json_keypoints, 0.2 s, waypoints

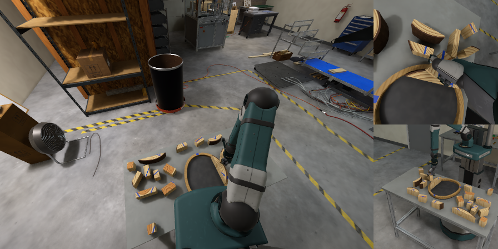R 376 -106 119, 13 59 -80, -18 -78 -60, 0, tips 66 84 78, 23 51 76, 5 52 80. Base. Camera 17 163 976, 65 -8 -76, -12 -99 0
{"arm": {"points": [359.6, -176.6, 214.6, 377.4, -98.4, 124.8, 373.9, -114.0, 112.7], "thumb": [65.6, 84.4, 78.2], "index": [22.7, 51.4, 76.4], "middle": [5.0, 52.4, 79.7]}, "base": [0.0, 0.0, 0.000]}

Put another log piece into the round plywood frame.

{"arm": {"points": [347.3, -134.1, 215.6, 390.4, -66.5, 125.8, 381.8, -80.0, 113.7], "thumb": [53.2, 89.2, 76.3], "index": [22.4, 52.2, 76.2], "middle": [5.0, 52.1, 80.0]}, "base": [0.3, 0.0, 0.001]}
